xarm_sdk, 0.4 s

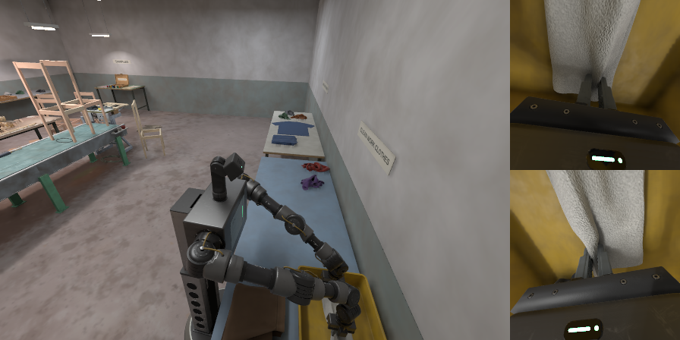R 648 -174 33, -5 0 -100, 100 7 -5, 11. L 629 38 34, -5 -1 -100, -100 -8 5, 13. Base. Camera 365 -721 1180, -18 84 -50, 97 22 2
right.set_servo_cartesian([647.7, -174.2, 32.8, -177.3, 0.0, 94.2])
right.set_gripper_position(85)
left.set_servo_cartesian([629.4, 37.5, 33.5, 177.1, -0.3, -85.7])
left.set_gripper_position(102)
base.move(0.0, 0.0, 0.0)

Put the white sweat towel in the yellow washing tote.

right.set_servo_cartesian([647.0, -174.5, 29.8, -177.0, 0.0, 94.2])
right.set_gripper_position(49)
left.set_servo_cartesian([627.0, 37.0, 30.1, 176.9, -0.2, -85.7])
left.set_gripper_position(59)
base.move(0.2, 0.0, 0.0)
